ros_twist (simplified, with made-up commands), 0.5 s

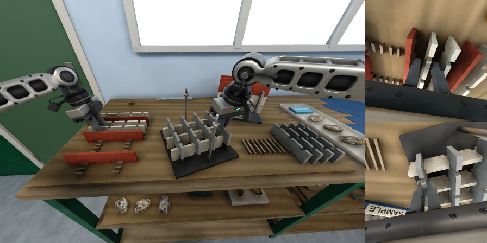R 486 -64 944, 18 11 -98, -50 87 1, 7. L 451 399 903, 4 -20 -98, 98 21 0, 23. Base. Head 10 36. Camera 126 15 1213, 80 14 -58, 17 -99 0

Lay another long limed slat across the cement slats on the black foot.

right_twist: {linear: {x: 0.000, y: -0.002, z: 0.029}, angular: {x: 0.00, y: 0.00, z: -0.09}}
right_gripper: {position: 0.024}
left_twist: {linear: {x: 0.000, y: -0.001, z: 0.032}, angular: {x: 0.00, y: 0.00, z: 0.00}}
left_gripper: {position: 0.000}
cmd_vel: {linear: {x: 0.000, y: 0.000}, angular: {z: 0.000}}
head: {pan: 0.00, tilt: 0.00}
